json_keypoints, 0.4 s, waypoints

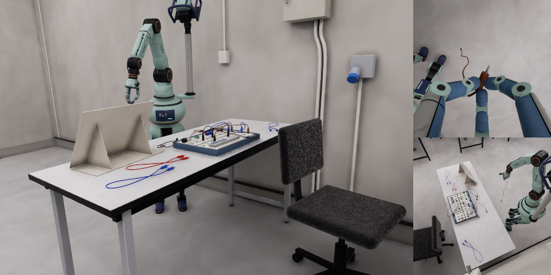R 359 -214 967, 12 -18 -98, -1 -98 18, 8, tips 0 -12 145, 9 6 145, -12 7 145. Base. Camera 2370 63 1174, -97 11 -23, 12 99 -3
{"arm": {"points": [344.4, -192.3, 1084.4, 359.3, -199.7, 964.7, 358.9, -227.7, 969.8], "thumb": [0.0, -11.7, 144.9], "index": [9.2, 6.4, 144.8], "middle": [-12.2, 6.6, 145.0]}, "base": [0.0, 0.0, 0.000]}

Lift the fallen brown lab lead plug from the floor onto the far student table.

{"arm": {"points": [349.9, -185.1, 1212.8, 388.4, -206.6, 1100.8, 385.9, -225.9, 1105.4], "thumb": [0.0, 3.6, 136.1], "index": [4.3, -7.4, 138.7], "middle": [-7.2, -5.2, 139.8]}, "base": [0.1, 0.0, 0.000]}
